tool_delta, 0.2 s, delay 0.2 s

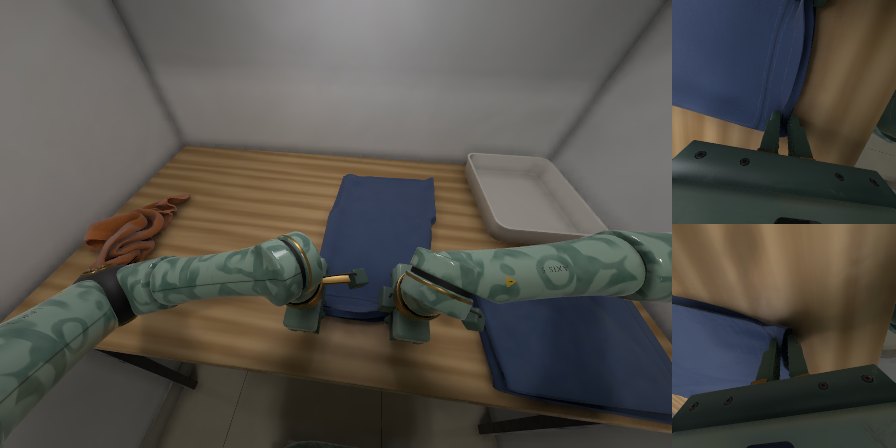R 106 461 188, -8 98 21, -13 19 -97, 12. L -31 461 200, 15 97 17, -13 19 -97, 12. Base. Head 7 47. Camera 1259, 0 74 68, 100 0 0

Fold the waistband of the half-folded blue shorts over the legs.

R500496501502500500497 L500496501502500500497 B500500500
